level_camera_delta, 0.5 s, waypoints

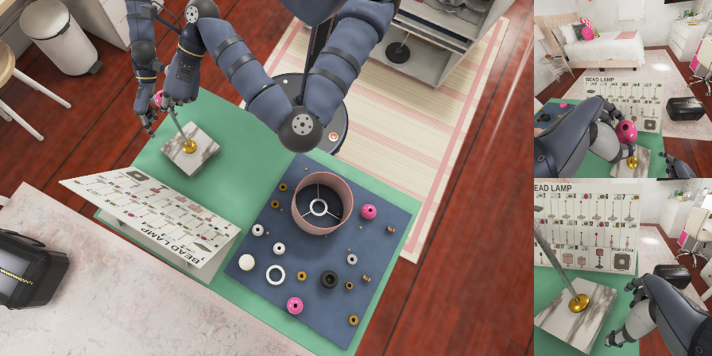R -335 1012 502, 44 82 -37, -64 0 -77, 59, tips 15 -4 125, 15 97 125, 6 43 75, -10 41 66, -22 39 59. L -246 739 433, -49 87 3, 6 0 100, 26, tips 15 -18 124, 15 -73 125, 7 -45 63, -10 -43 56, -22 -42 51. Base. Camera 1081, 0 95 30, 100 0 0

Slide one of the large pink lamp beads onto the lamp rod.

R500500500500500500499t500500500i500499500m500500500r500500500l500500500 L497699499500500500485t503486498i502514498m500501501r500500500l500500500
